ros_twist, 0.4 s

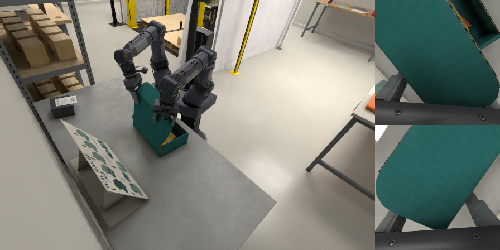R 490 62 220, -7 34 -94, 89 45 10, 79. L 541 286 223, -5 -16 -99, -59 80 -11, 79. Base. Camera 1066 757 885, -61 -39 -69, -61 78 10

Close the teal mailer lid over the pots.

right_twist: {linear: {x: -0.014, y: 0.004, z: -0.004}, angular: {x: -0.03, y: -0.12, z: 0.00}}
right_gripper: {position: 0.079}
left_twist: {linear: {x: -0.013, y: 0.002, z: -0.006}, angular: {x: -0.03, y: -0.09, z: 0.00}}
left_gripper: {position: 0.079}
cmd_vel: {linear: {x: 0.000, y: 0.000}, angular: {z: 0.000}}
